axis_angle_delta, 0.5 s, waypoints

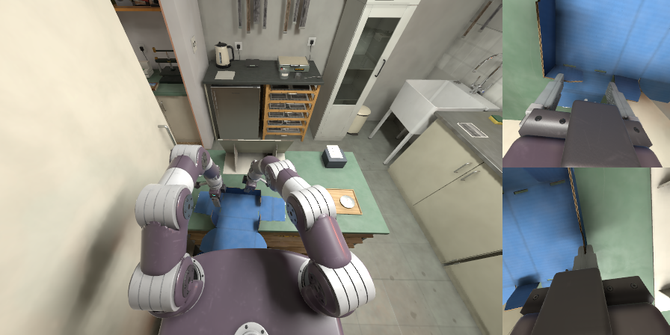R 538 24 930, 3 26 -97, 99 -10 1, 3. L 477 173 949, -2 0 -100, -99 10 2, 82. Base. Head 0 52. Camera 19 1 1793, 62 0 -79, 0 -100 0

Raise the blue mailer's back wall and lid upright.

right position: -0.1 0.0 -0.3; rotation: -0.25 0.53 0.81 0.2; gripper: 0.0
left position: 0.6 0.0 -0.4; rotation: 0.00 -0.99 0.16 0.3
base: 0.0 0.0 0.0
